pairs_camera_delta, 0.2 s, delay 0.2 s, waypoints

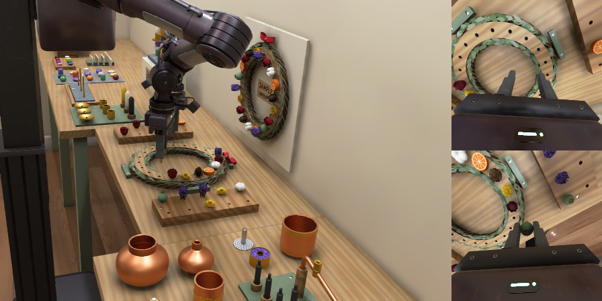R -178 4 1324, -7 91 40, -10 39 -91, 25. L -174 -67 1542, -7 92 40, 25 -37 89, 44. Base. Camera 664, 7 -91 -40

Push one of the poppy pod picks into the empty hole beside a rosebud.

R: position x=-14 y=+14 z=+56 rotation rx=+0.1 ry=+0.9 rz=+0.4 grip=-25 | L: position x=-11 y=-38 z=+89 rotation rx=-0.3 ry=+3.2 rz=+1.4 | base forward=+0 left=+0 turn_left=+0.0
